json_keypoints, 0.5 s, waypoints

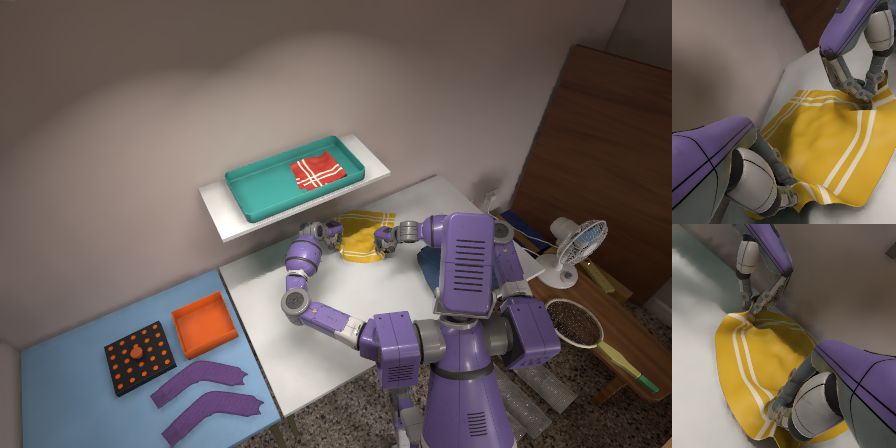R 593 121 41, 4 3 -100, 84 54 5, 0, tips 15 46 121, 21 53 125, 5 53 125, -13 49 122. L 645 289 51, 11 -9 -99, -74 66 -14, 0, tips 16 -39 125, 22 -52 126, 9 -52 126, -13 -47 122. Base. Camera -418 371 1329, 67 -5 -74, -11 -99 -3
{"right": {"points": [588.4, 117.0, 160.7, 584.4, 115.3, 40.4, 601.2, 126.1, 41.3], "thumb": [15.0, 45.8, 121.5], "index": [20.7, 53.3, 124.8], "middle": [4.6, 52.7, 124.8], "ring": [-12.7, 49.0, 121.9]}, "left": {"points": [632.2, 300.5, 169.9, 637.4, 295.9, 49.7, 652.3, 282.8, 52.5], "thumb": [15.7, -38.6, 124.8], "index": [22.2, -51.6, 126.1], "middle": [8.7, -51.7, 126.1], "ring": [-12.6, -46.8, 121.7]}, "base": [0.0, 0.0, 0.000]}

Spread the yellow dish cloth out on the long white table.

{"right": {"thumb": [17.5, 57.9, 116.2], "index": [19.9, 43.2, 120.7], "middle": [4.6, 48.8, 122.2], "ring": [-12.7, 48.9, 121.9]}, "left": {"thumb": [20.2, -78.8, 102.0], "index": [17.8, -26.0, 112.8], "middle": [4.6, -38.5, 119.0], "ring": [-12.6, -47.5, 121.7]}}
